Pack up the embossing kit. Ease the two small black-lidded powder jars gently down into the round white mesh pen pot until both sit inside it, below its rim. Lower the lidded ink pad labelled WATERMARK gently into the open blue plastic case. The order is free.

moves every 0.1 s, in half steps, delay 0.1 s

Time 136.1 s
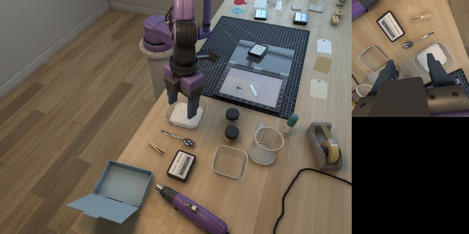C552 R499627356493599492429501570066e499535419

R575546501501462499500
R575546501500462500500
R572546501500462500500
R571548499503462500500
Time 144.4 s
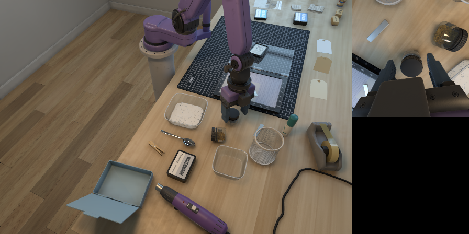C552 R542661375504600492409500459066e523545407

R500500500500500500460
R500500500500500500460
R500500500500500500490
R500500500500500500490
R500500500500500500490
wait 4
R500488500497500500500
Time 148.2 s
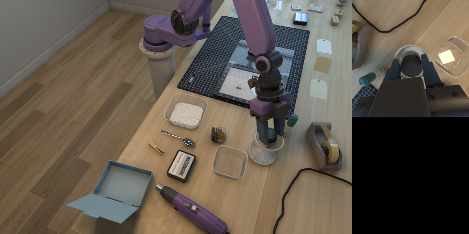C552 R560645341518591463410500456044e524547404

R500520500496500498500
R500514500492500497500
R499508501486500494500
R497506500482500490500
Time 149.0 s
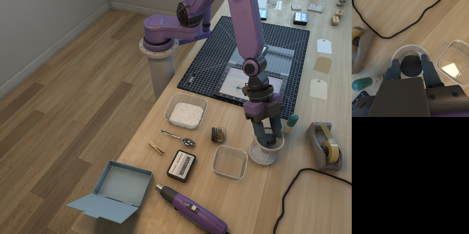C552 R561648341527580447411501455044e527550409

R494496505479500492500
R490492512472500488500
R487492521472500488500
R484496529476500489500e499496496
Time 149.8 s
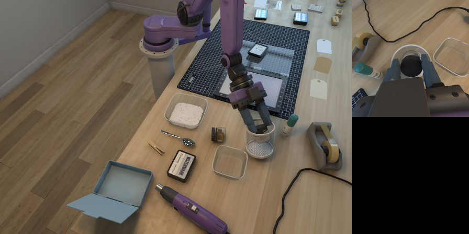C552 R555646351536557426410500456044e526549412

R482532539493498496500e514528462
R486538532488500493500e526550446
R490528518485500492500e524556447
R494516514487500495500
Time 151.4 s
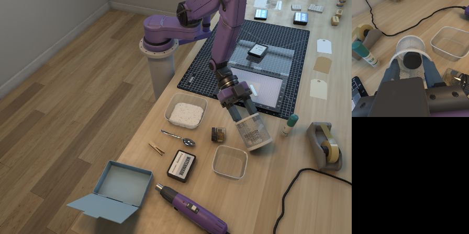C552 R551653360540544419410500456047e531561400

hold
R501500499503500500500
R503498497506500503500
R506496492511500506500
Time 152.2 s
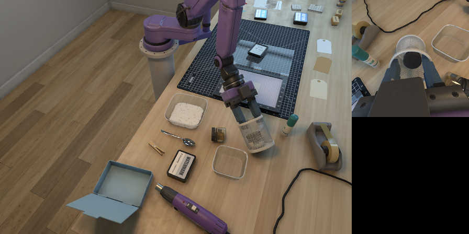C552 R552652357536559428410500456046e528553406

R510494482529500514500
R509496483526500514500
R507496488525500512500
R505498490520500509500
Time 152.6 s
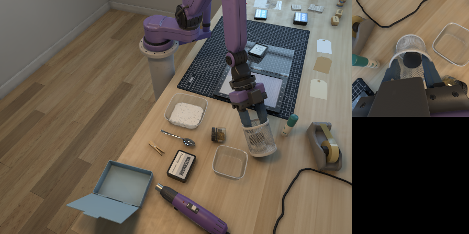C552 R554650353529576442410500456046e525546411

R503500494511500506500
R503500497506500503500
hold
hold
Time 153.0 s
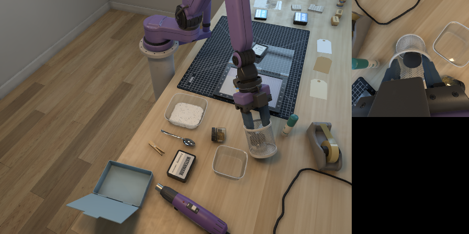C552 R555650351525582449410500456046e524545412

hold
hold
R500500500500500500491
hold
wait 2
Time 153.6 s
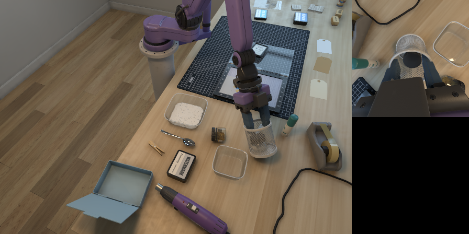C552 R555650351525582448410500456046e524545412

hold
hold
hold
hold
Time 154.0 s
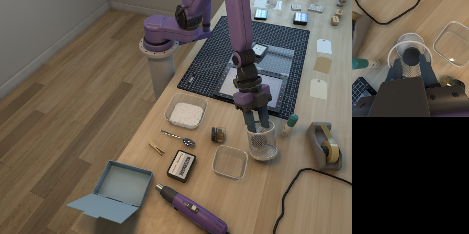C552 R555650351525582448410500456037e524545412

hold
R502502496501500501500
R505502490506500503500
R511500479510500505500
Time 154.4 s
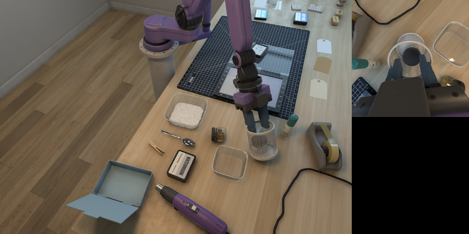C552 R555650351525582449410500456037e524546412

R516500471514500506500
R518500467515500508500
R514502468515500508500
R511498473511500506500
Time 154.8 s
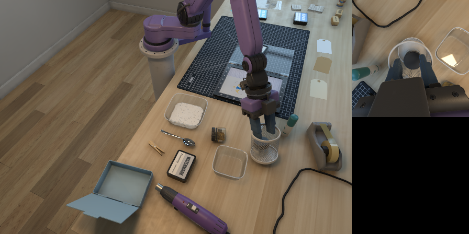C552 R558650345521588457410500456037e527550411

R509494478507500504500e502504476
R507482488504500502500e498492486
R502466496e490482504
R500462503
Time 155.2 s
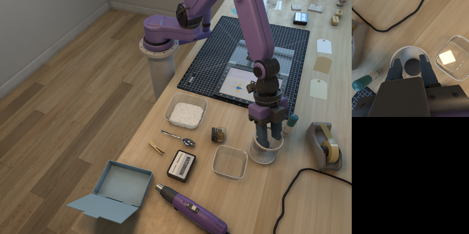C552 R560648341518591463410500456037e527551406

R498468504
R500480503
hold
hold
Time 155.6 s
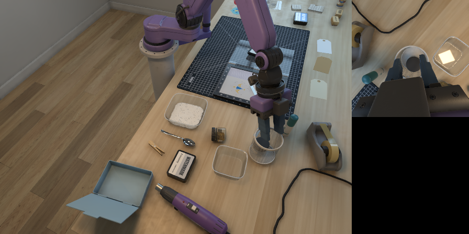C552 R560641341518591463410500456037e526548409

R500500500500500500522
R497500503501504499500
R493498504504508496500
R486498508509516492500
R481498512510522488500
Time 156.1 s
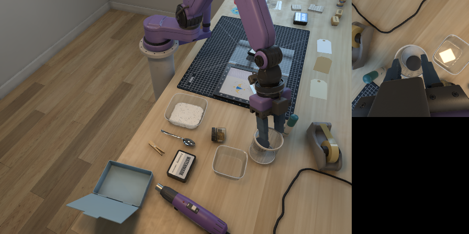C552 R559641342519591464409502458058e525547410

R477500513512526486500
R474500513513530485500
R473502515515532486500
R473502515515530486500
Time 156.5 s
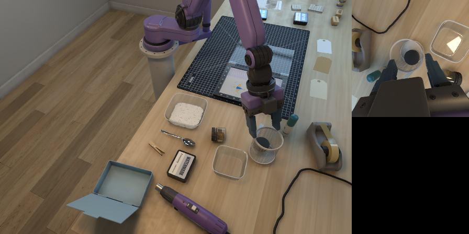C552 R555641345521592468404515478059e522545410

R473502512515530486500
R473504512515530486500
R473506512516530488500
R473506512516532488500
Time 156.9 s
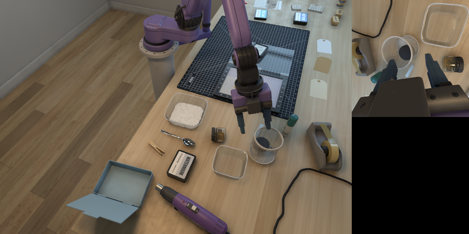C552 R549642347524593473403526503059e518544411

R473506512516532488500
R473508512516530488500
R473508512517530489500
R473508512517532489500
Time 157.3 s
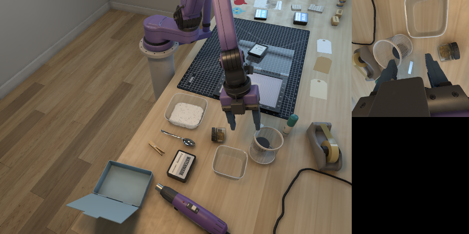C552 R543643350528594478410533529059e514543410

R471508510517532489500
R473510512517530489500
R473510512519530491500
R473510509517530492500
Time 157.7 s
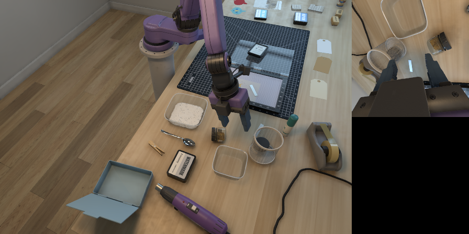C552 R537645353531594484423535553059e511543408

R473510509517532492500
R473512509520532492500
R473512509520530492500
R474512510519530494500
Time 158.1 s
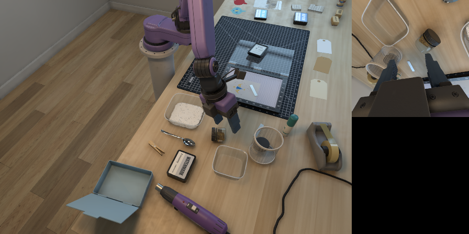C552 R531647355534594490441530575059e507544406

R474512510519530494500
R476512509519530494500
R477512508520532495500
R477512508520532495500
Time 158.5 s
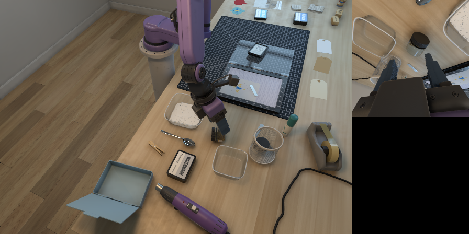C552 R525650357537593495461521590059e503544402

R480514508520530495500
R480516508520530495500
R484516507521530496500
R487516507521530496500
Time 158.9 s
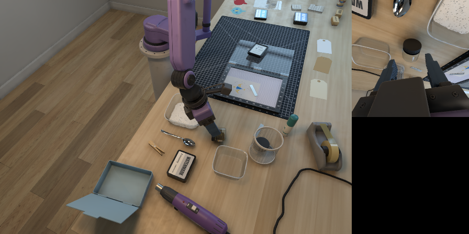C552 R520653359540592500484507599059e499546398

R491516505519526496500
R494516505517524498500
R499514501513518499500
R500508500507510499500
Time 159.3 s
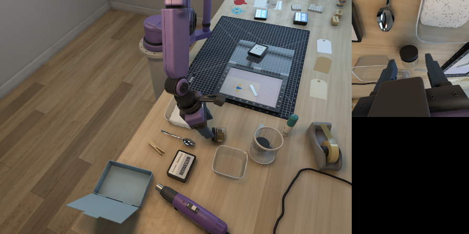C552 R518657360543590505505492600059e497548394

R500504500503504500500
hold
hold
R503510500
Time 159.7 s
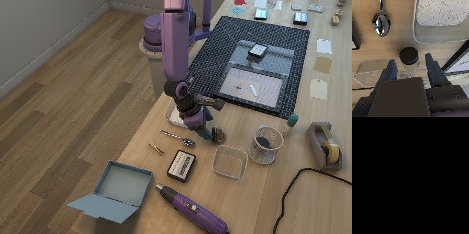C552 R518658360543590506510489599059e497549393

R504522499e505518490
R504532499
R506536500
R504532502
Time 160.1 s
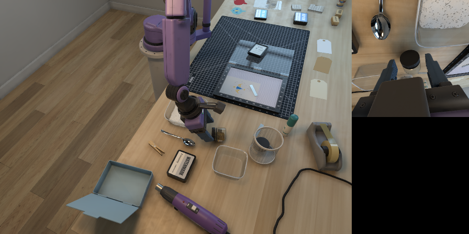C552 R519662360543590506510489599059e497552391

R503524500
R500514500
hold
R500500500
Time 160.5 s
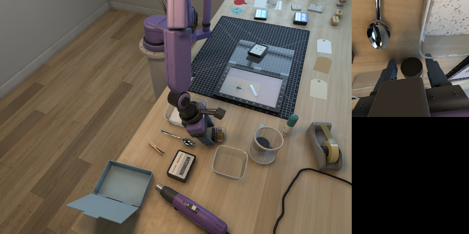C552 R520667360543590506510489599059e497556387

hold
R501500501500500500460
R500500500500500500460
R500500500500500500460
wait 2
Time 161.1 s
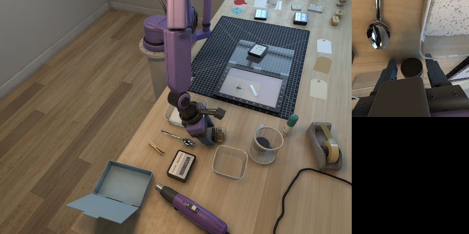C552 R520667360543590506510489599048e497556387

R500500500500500500490
R500500500500500500490
R500500500500500500490
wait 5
R500486500
R500470500497498503500
R499456499487492507500
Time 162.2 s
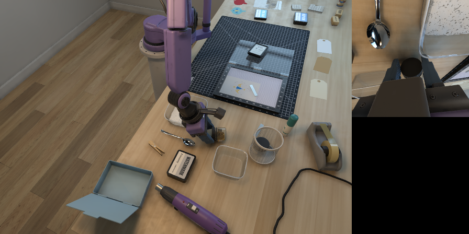C552 R520666360543590506510489599044e497555388

R499446496480488511500
R497444494475486515500
R497448494473482518500
R497452494474482519500
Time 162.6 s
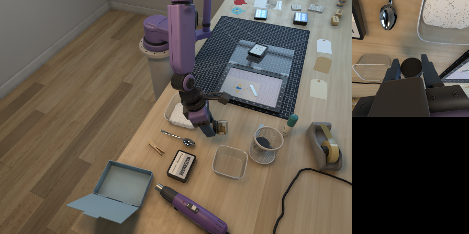C552 R519655359536593496503503600044e500546399

R500454494475482520500
R502454493474482522500
R503454492474482522500
R507456490474482522500
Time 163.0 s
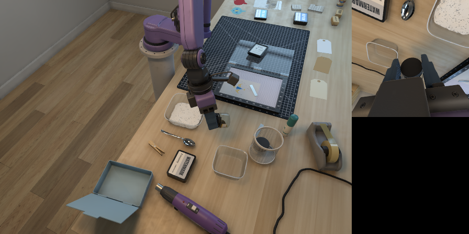C552 R519645358522596481486522597044e504540413

R513460491477482522500
R519464488478482523500
R526466484478482526500
R532472484478482526500
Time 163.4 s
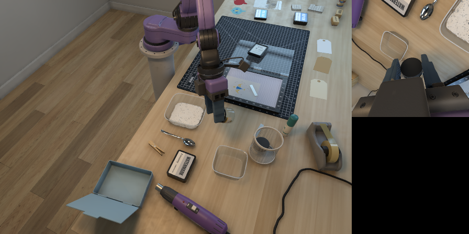C552 R522636356510594466468535588044e508537424

R536474483478482526500
R539474483479484528500e528504515
R539476483481484529500e525504506
R537478481481484529500e527504502
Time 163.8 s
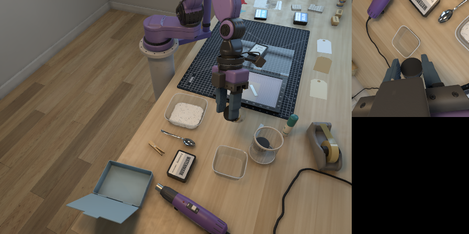C552 R530630352497588452449540576044e515537429

R539478483481484529500e528506498
R539482483481484529500e530508491
R536492483482486531500e533512483
R534504484483486532500e539516474
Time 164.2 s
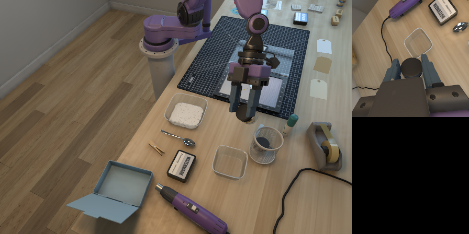C552 R538625348485577439432537564044e521539429

R533514483483488532500e543522467
R533518483483488532500e548526463
R534518484485488533500e551530466
R539514486488490534500
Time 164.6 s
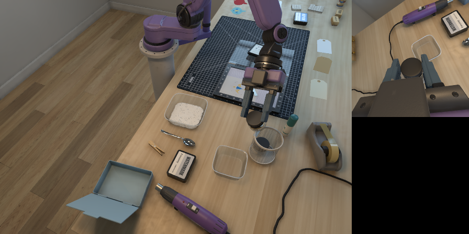C552 R546628345473564428419526552044e530543422

R541510486488490534500
R540508484489492532500
R537506487489494529500
R527504491492494521500e532526484
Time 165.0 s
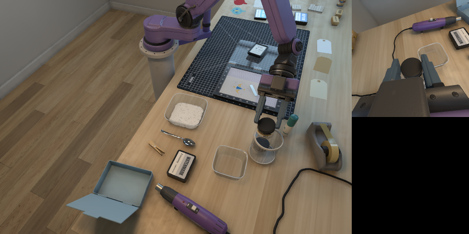C552 R554630341464549420411508545044e542552417

R516502493495496513500
R504500496
hold
R500500500500500500500
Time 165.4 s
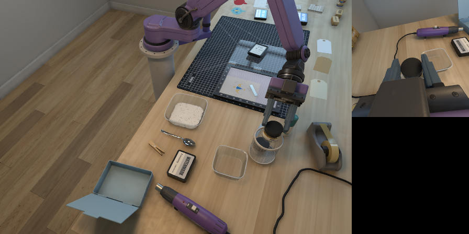C552 R559631340462541417409500542044e547556415

hold
hold
hold
hold
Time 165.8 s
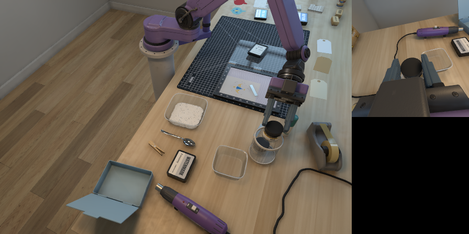C552 R559631340462541417409500542044e547556415

hold
hold
R500512500
R499526499
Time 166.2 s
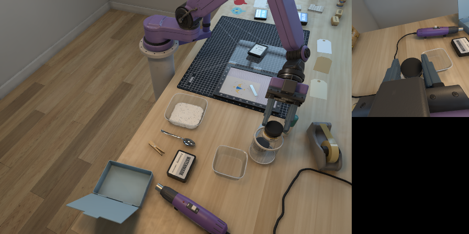C552 R559631340462541417409500542044e547556415

R499540499
R500550500
R501548501
R500538500
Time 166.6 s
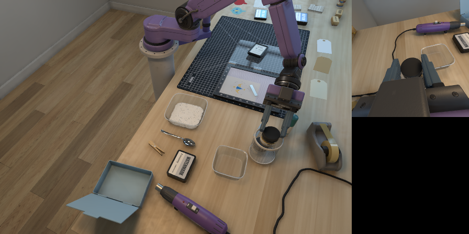C552 R558639340461541417409500542044e550561412

R500526500
R500518500
R500510500
hold
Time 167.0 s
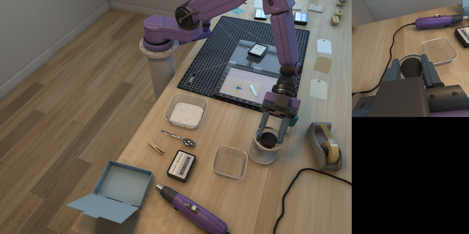C552 R558645340461541417409500542044e552565410

hold
R501502501500500500510
R501502501500500500505
hold
hold
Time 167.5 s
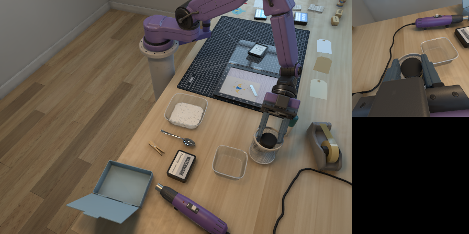C552 R558646340461540417409500542050e552566410

R500502500500500500497
hold
hold
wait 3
R500490500
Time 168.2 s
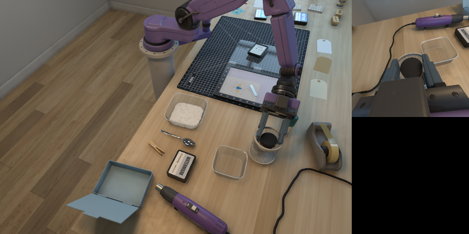C552 R558646340461540417409500542047e553566410

R499478501501500499500
R496466504506500497500
R491458505511500495500
R491464505511500495500
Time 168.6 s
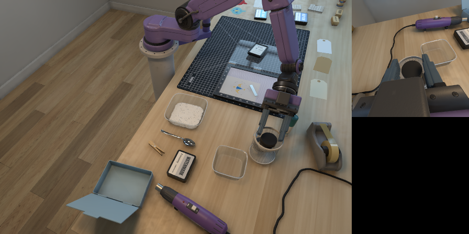C552 R558641340462542418409500542047e550562411

R493476504509500497500
hold
hold
hold
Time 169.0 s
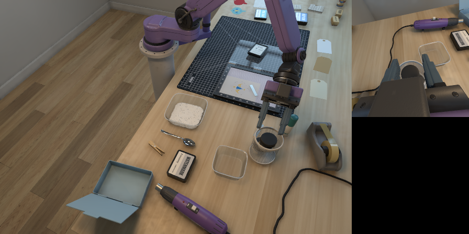C552 R557636341463548421409500542047e546556413

hold
R490500498501500499535
R475504496506500497500
R451512494509500495500
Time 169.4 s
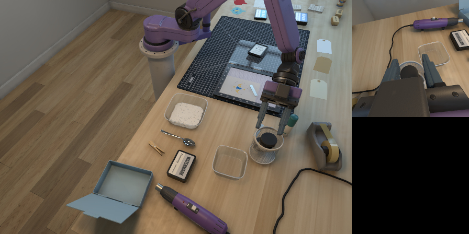C552 R555636341463549421409500542047e545555413

R431518491511500495500
R415524489516500493500
R410530489517500492500
R408534487517500492500
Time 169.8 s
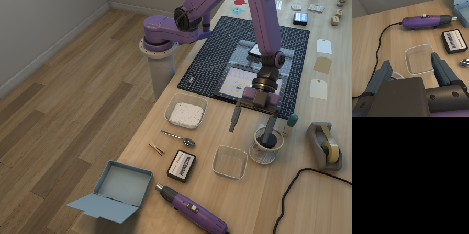C552 R539641339466559427409500542082e536551409

R408538487517502492500
R408538487519502491500
R410538489519500491500
R410540489517500492500
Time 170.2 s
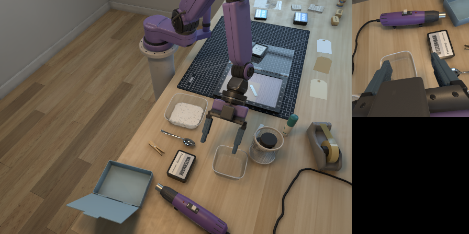C552 R519649336470570435409500542082e524549401

R413540489517500492500
R417538490516500493500
R428534491514500495500
R449524493510500496500
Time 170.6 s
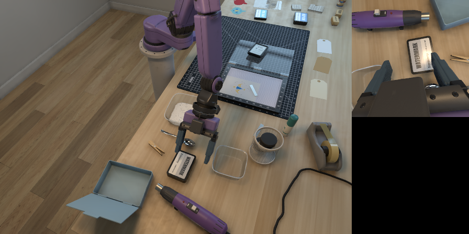C552 R501657334474579445409500542082e511550392

R469514496506500497500
R486506500
hold
hold
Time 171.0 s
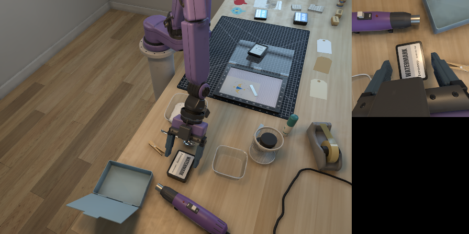C552 R495660333475582448409500542082e504551388

hold
hold
R501500499
hold
R501500499
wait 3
R497508497
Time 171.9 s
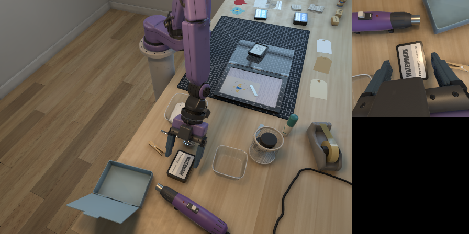C552 R495660333475582448409500542082e505551388

R496518493501500499500
R495528489
R495532489
R495528491
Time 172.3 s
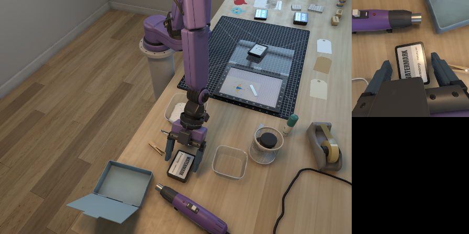C552 R494665331476582448409500542082e504554384

R496522493
hold
R499502499
hold
